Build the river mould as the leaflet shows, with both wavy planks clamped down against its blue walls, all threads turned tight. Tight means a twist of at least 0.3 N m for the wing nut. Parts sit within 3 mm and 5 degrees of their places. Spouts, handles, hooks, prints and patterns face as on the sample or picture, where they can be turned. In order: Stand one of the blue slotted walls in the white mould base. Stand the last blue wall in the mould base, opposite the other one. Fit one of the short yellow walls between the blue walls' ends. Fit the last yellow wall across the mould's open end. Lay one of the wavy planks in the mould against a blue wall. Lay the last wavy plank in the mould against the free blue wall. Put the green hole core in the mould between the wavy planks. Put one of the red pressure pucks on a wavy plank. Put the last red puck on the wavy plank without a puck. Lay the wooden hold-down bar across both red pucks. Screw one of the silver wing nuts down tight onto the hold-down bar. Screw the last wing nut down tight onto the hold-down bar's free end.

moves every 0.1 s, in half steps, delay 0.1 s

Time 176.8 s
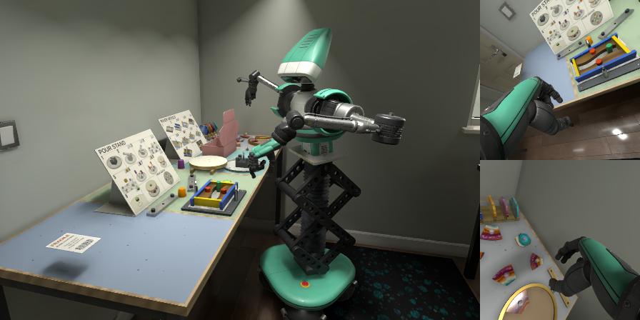C517 R515575830501600498486502599040t515519624i523574625m506574625r490540566l479539559e588560765 L515596515501600502600500494019t515477624i515429626m506457574r490460566l479461559e624556522

R573604553502554500500
R574608541502552499500
R573610537502546499500
R572610534502538499500
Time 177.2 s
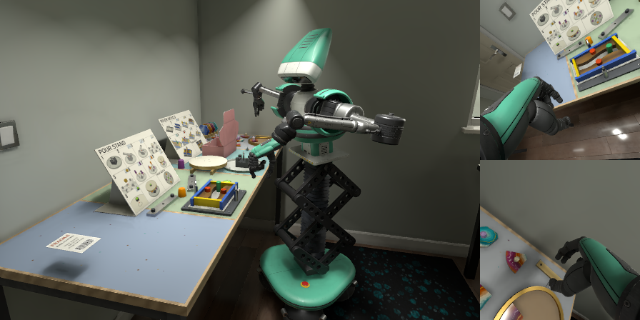C517 R529596840500600499523501597040t515519624i524574625m506574625r490540566l479539559e591564763 L515596515501600502600500494019t515477624i515429626m506457574r490460566l479461559e624557522

R569610531500524500500
R561604527500510500500
R543588519
R522566510
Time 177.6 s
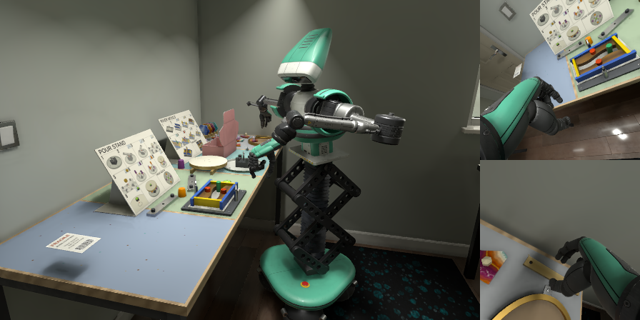C517 R542618846500600499537501593040t515519624i524574625m506574625r490540566l479539559e594569761 L515596515501600502600500494019t515477624i515429626m506457574r490460566l479461559e624557522

R507536504
hold
hold
hold
hold
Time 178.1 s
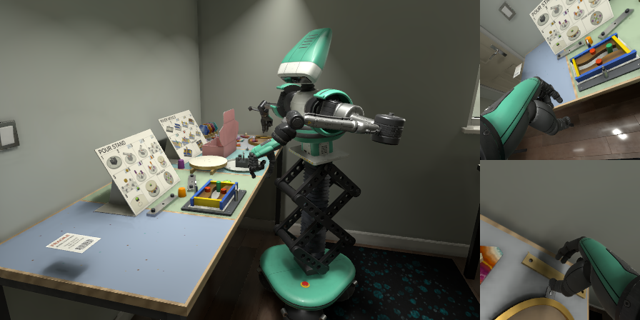C517 R544624847500600499537501593040t515519624i523574625m506574625r490540566l479539559e594572760 L515596515501600502600500494019t515477624i515429626m506457574r490460566l479461559e624557522

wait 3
R500520502
R499538504502500500500
R499548504
R501546502e485518501
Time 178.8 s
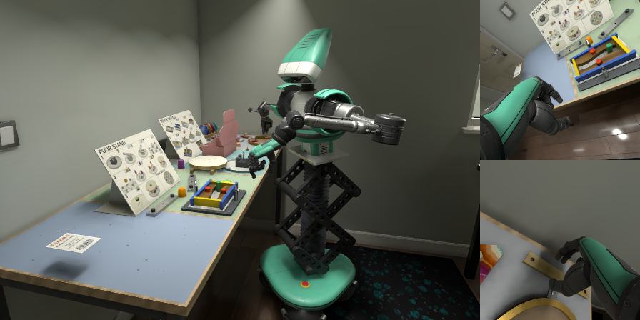C517 R543628847500600500537500593040t515519624i523574625m506574625r490540566l479539559e593573760 L515596515501600502600500494019t515477624i515429626m506457574r490460566l479461559e624557522

R502530500e487514501
R502512500e491504502
Re491502504
hold
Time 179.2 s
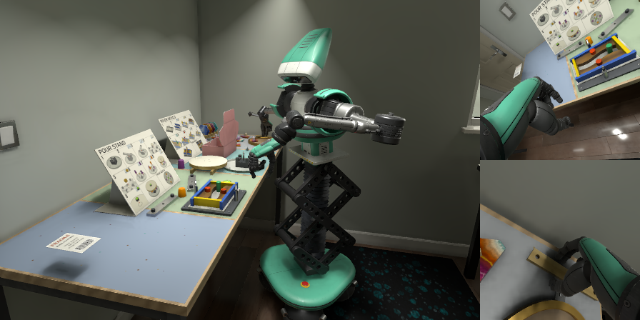C517 R543634848500600500537500593040t515519624i523574625m506574625r490540566l479539559e592575760 L515596515501600502600500494019t515477624i515429626m506457574r490460566l479461559e624556522

hold
R504502501t500503500i500497500m500497500
R504504501t500505500i500495500m500495500
Rt500505500i500495500m500495500
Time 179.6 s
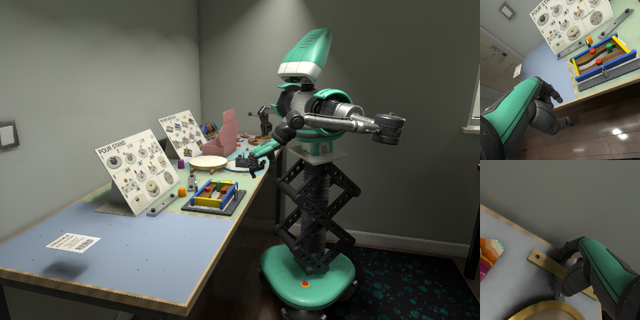C517 R543634848500600500537500593039t515520624i523574625m506574625r490540566l479539559e592576760 L515596515501600502600499494019t515477624i515429626m506457574r490460566l479461559e624557522

Rt500504500i500495500m500495500
R501502502t500504500i500495500m500495500
Rt500504500i500495500m500495500
R502502500t500504500i500495500m500495500
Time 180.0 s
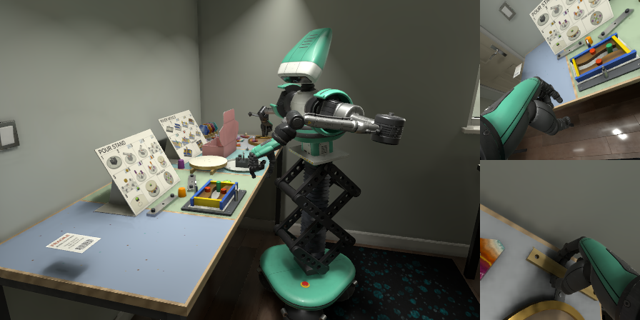C517 R543634848500600500537500593027t515525624i524568626m506567625r490540566l479539559e592576760 L515596515501600502600500494019t515477624i515429626m506457574r490460566l479461559e624557522

Rt500499500i500494500m500499500
Rt500504499i500498499m500498499
Rt501511497i499496498m500496498r500500498l500501499
Rt501519495i499495498m500493497r500500497l500500497
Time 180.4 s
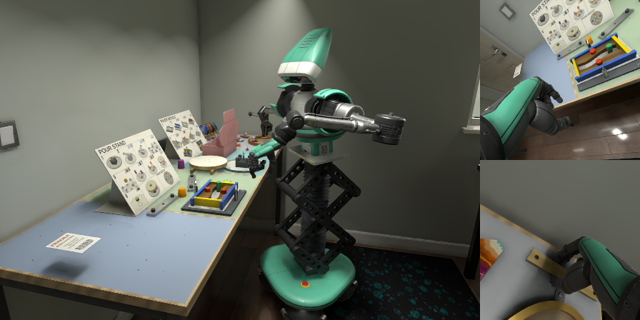C517 R543634848500600500537500593024t515525625i524564626m506565625r490540566l479539559e592576760 L515596515501600502600500494019t515477624i515429626m506457574r490460566l479461559e624557522

Ri499493498m500492497l501500497
Ri499492498r500500497l501501497
Rr500500497l501501498
R502498500l500500498
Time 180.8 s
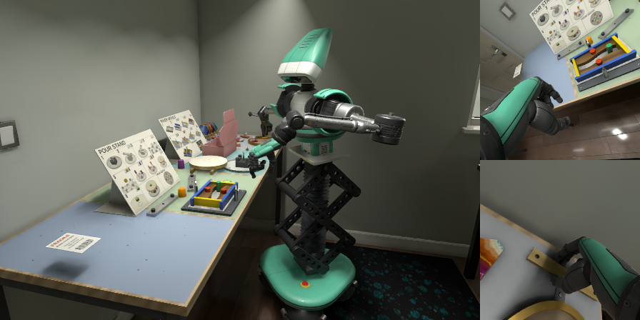C517 R543634848500600500537500593022t515528624i524565625m507564625r490540563l479539556e592576760 L515596515501600502600500494019t515477624i515429626m506457574r490460566l479461559e624557522

R500478500r500500497l500500498
R496454499500498500500
R480428489500484498500t502517495r500501497l500501498
R459410473500470500500
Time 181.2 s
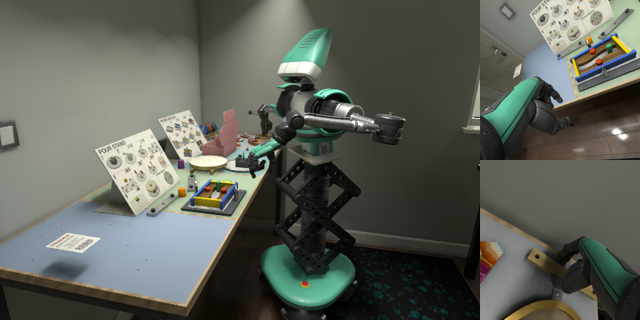C517 R543629848500600500536500593022t515528624i524564625m507565625r490540559l479540554e593574760 L515596515501600502600500494019t515477624i515429626m506457574r490460566l479461559e624557522

R439404462500462500500
R429408456500458500500r500501498l500501499
R421412452498456500500
R420414449498456500500e478484513
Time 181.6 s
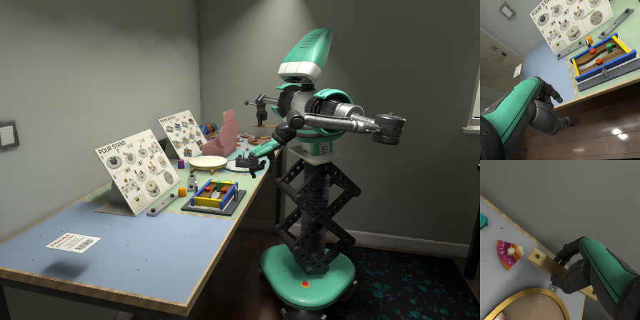C517 R531610840501600501512499599022t515528624i524564625m507565625r490541557l478541552e596568760 L515596515501600502600500494019t515477624i515429626m506457574r490460566l479461559e624557522

R419416451500456502500r499501499l500501499
R419416451500456502500
R420418447498456500500
R419418443498456500500
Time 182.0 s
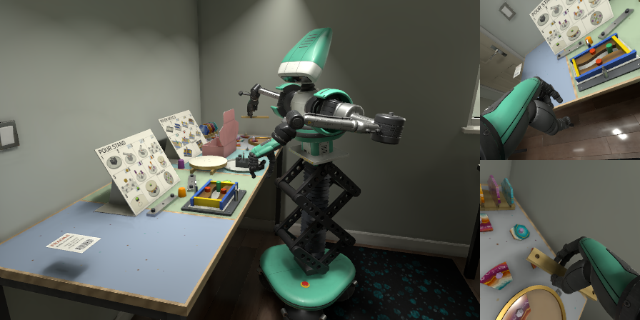C517 R514592830501600501481499598022t515528624i524564625m507565625r490542556l478542551e593565762 L515596515501600502600499494019t515477624i515429626m506457574r490460566l479461559e624556522

R422428431500456500500
R427442418500456502500e457492514
R436462402498458501500e465502510
R444478392498458501500
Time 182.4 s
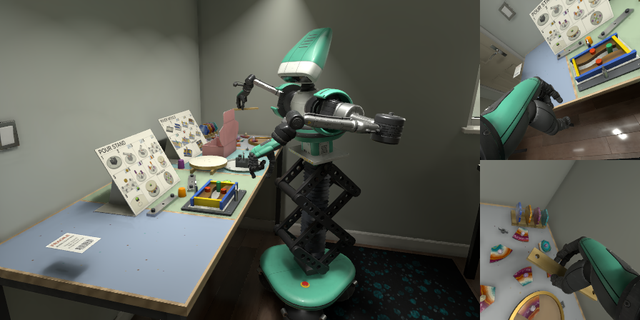C517 R498577815501600501451500587022t515528624i524564625m507565625r490542556l478542551e586561765 L515596515501600502600499494019t515477624i515429626m506457574r490460566l479461559e624556522

R451490383500456500500
R455498380500456500500
R458502378498456500500
R458502378498456501500e467500508
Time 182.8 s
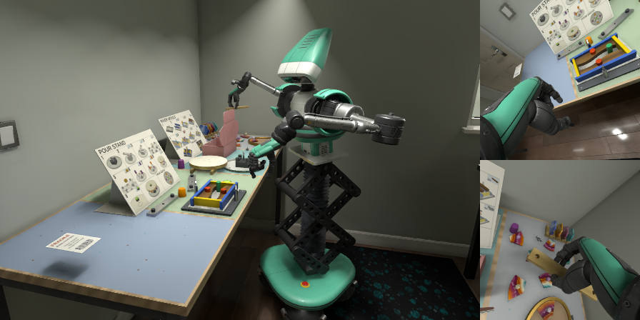C517 R486574792501600501426500568022t515528624i524564625m507565625r490542556l478542551e584562766 L515596515501600502600500494019t515477624i515429626m506457574r490460566l479461559e624557522

R458502378498456501500e456500510
R458504378498458501500e448494510
R458504378498458500500e439486512
R458504378498456500500e432486510
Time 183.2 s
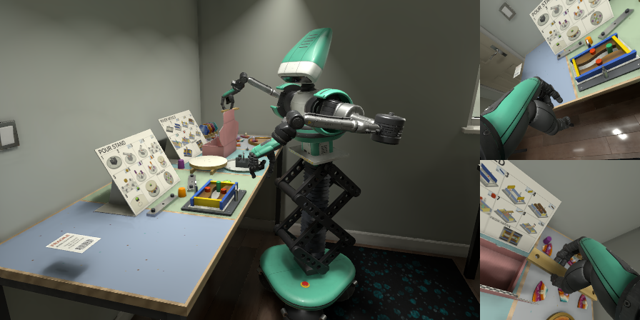C517 R477574766500600501409500542022t515528624i524564625m507565625r490542556l478542551e579562767 L515595515501600502600500494019t515477624i515429626m506457574r490460566l479461559e624556522

R456500378498456501500
R458502378498456500500
R458502378498456500500
R458502378498458501500
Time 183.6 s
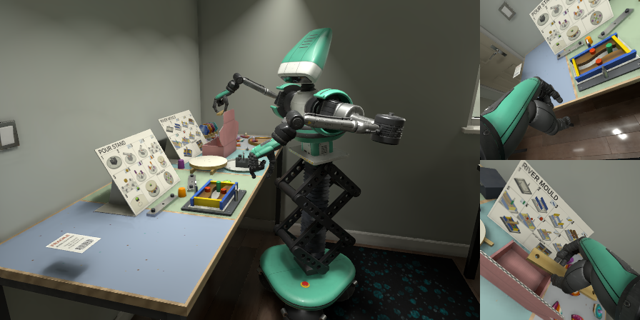C517 R468575740501600501401501511022t515528624i524564625m507565625r490542556l478542551e567560768 L515596515501600502600499494019t515477624i515429626m506457574r490460566l479461559e624557522

R458502378498458501500
R458500378498456501500
R464502378500456502500
R471506375500458502500
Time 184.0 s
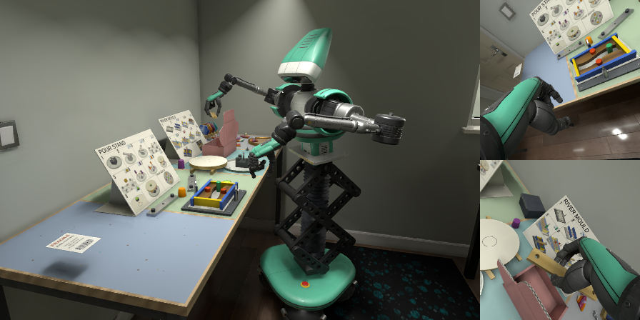C517 R459575715501600500402501480022t515528624i524564625m507565625r490542556l478542551e551554767 L515596515501600502600500494019t515477624i515429626m506457574r490460566l479461559e624557522

R483512374498458500500
R496516373498456500500
R510520375500456502500
R523524374500456502500e424484457
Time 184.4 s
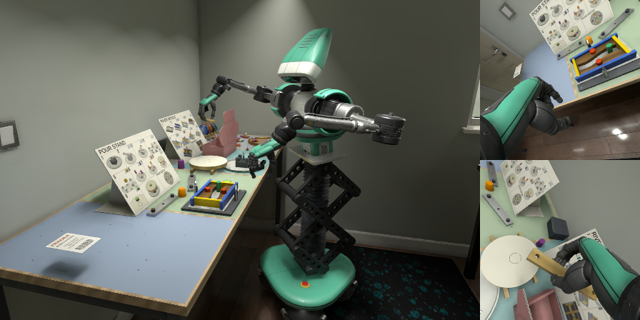C517 R454577688501600501413502451022t515528624i524564625m507565625r490542556l478542551e533550762 L515596515501600502600499494019t515477624i515429626m506457574r490460566l479461559e624557522

R527526375498458501500e424482450
R529524375498458501500
R528528377498456500500
R527526375498456500500
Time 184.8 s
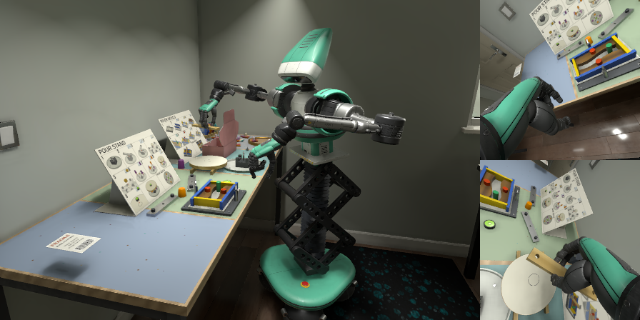C517 R459582662501600501433501426022t515528624i524564625m507565625r490542556l478542551e520547753 L515596515501600502600499494019t515477624i515429626m506457574r490460566l479461559e624557522

R529528375498458501500
R529526375498458501500e428498408
R528526377500460502500e434500401
R527526375500468502500e438504390
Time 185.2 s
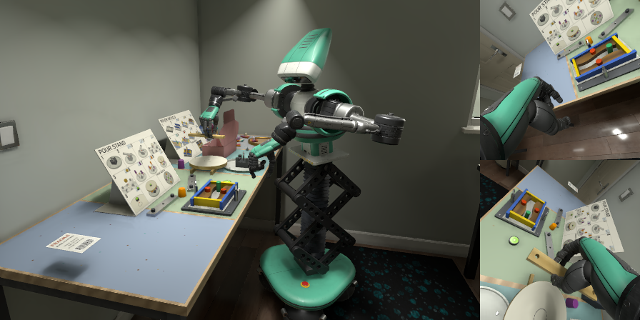C517 R465588636501600501459501409022t515528624i524564625m507565625r490542556l478542551e505547738 L515596515501600502600499494019t515477624i515429626m506457574r490460566l479461559e624557522

R529526375498480500500e449506391
R529528375e458506387
R526526377e467506383
R527526375e476508379
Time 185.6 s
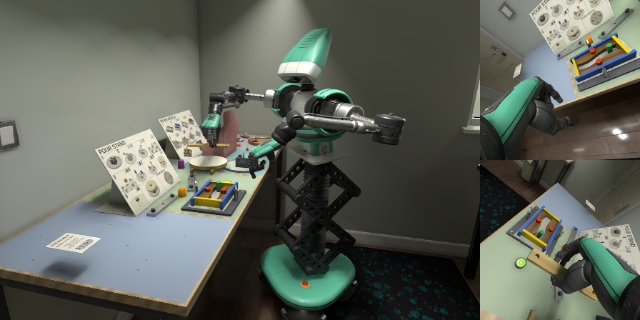C517 R470593610502600501475501403022t515528624i524564625m507565625r490542556l478542551e495547717 L515596515501600502600499494019t515477624i515429626m506457574r490460566l479461559e624557522

R527526375e486512373
R528528377e496514373
R526528377e509516372
R526528377e520520369
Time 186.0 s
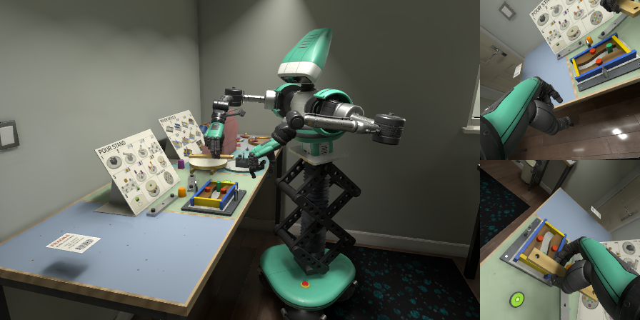C517 R476599584502600501475501403022t515528624i524564625m507565625r490542556l478542551e491547692 L515596515501600502600499494019t515477624i515429626m506457574r490460566l479461559e624557522

R525530383
R524538395
R516544428
R507544463e524546452
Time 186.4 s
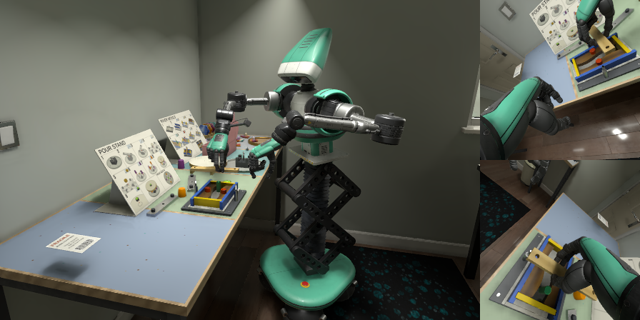C517 R481605559502600501475501403022t515528624i524564625m507565625r490542556l478542551e497551668 L515596515501600502600499494019t515477624i515429626m506457574r490460566l479461559e624557522

R500530492e512538478
R500512502500502502500e507522489
hold
Rt503516496m499491497r500501500
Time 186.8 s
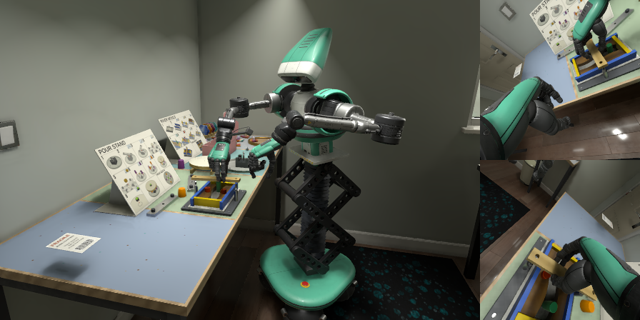C517 R482611554501600500474501403022t515528624i524564625m507565625r490542556l478542551e499557662 L515596515501600502600500494019t515477624i515429626m506457574r490460566l479461559e624556522

R501500502500500502500
R503504505497500505500
R504508507496500509500
R505510505496500507500
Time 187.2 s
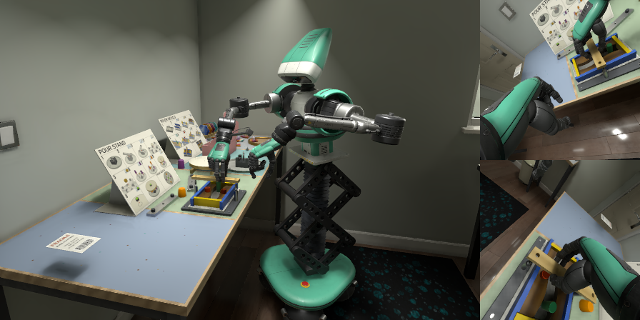C517 R482612554499600500474500403022t517527624i524565625m506564625r490543556l478542551e499557663 L515596515501600502600500494019t515477624i515429626m506457574r490460566l479461559e624556522

R505508503
R503508503t500517495m500493497
R503508503
R503510503
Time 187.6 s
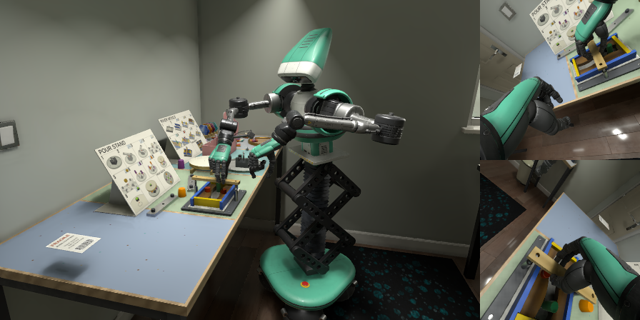C517 R482614554496600498474497404021t517527624i524565625m506564625r490543556l478542551e498558664 L515596515501600502600500494019t515477624i515429626m506457574r490460566l479461559e624556522

R503510503
R503510503
hold
hold
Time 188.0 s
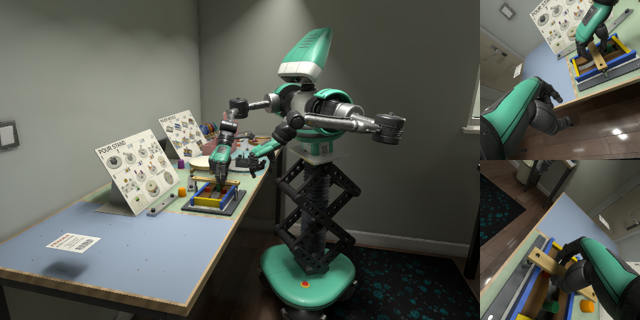C517 R482614554496600498474497404021t516528624i524565625m506564625r490543556l478542551e498558664 L515595515501600502600500494019t515477624i515429626m506457574r490460566l479461559e624556522

R501502502
R503496503502498500500
R503494503502496500500
R503494503502492500500
R503496503
